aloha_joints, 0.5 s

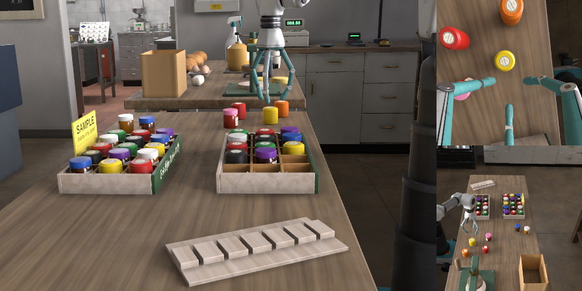R joints 82 64 -104 133 72 -77 -71, 419 -244 93, 0 1 -100, -79 62 0, 61, tips 0 -37 199, 32 19 199, -32 18 199. Torso joints 462. Base. Camera 332 1199 351, 16 -95 -27, -99 -16 -3
[1.433, 1.120, -1.818, 2.319, 1.262, -1.342, -1.233, 0.35, 0.000, -0.037, 0.199, 0.032, 0.019, 0.199, -0.032, 0.018, 0.199, 0.462, 0.000, 0.000, 0.000]

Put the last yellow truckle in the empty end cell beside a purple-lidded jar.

[1.418, 1.219, -1.818, 2.278, 1.260, -1.317, -1.369, 0.35, 0.000, -0.037, 0.199, 0.031, 0.018, 0.199, -0.033, 0.018, 0.199, 0.462, 0.000, 0.000, 0.000]
